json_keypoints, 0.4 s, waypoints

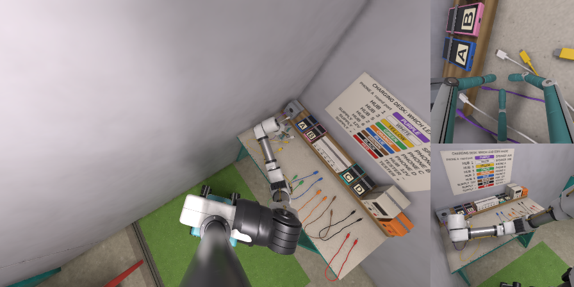R 644 -334 38, 34 -51 -79, -35 71 -61, 28, tips 0 -20 199, 18 10 200, -18 10 199. Base. Camera 31 7 1143, 35 9 -93, 24 -97 0
{"arm": {"points": [602.9, -272.3, 132.7, 652.6, -350.6, 52.8, 635.6, -316.6, 23.4], "thumb": [0.0, -20.4, 199.2], "index": [17.6, 10.3, 199.7], "middle": [-17.5, 10.4, 199.5]}, "base": [0.0, 0.0, 0.000]}

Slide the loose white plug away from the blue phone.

{"arm": {"points": [634.6, -291.2, 157.6, 648.4, -363.3, 59.7, 651.3, -319.3, 39.6], "thumb": [0.0, -20.5, 199.2], "index": [18.5, 10.9, 199.6], "middle": [-17.4, 10.3, 199.5]}, "base": [0.1, 0.1, 0.000]}
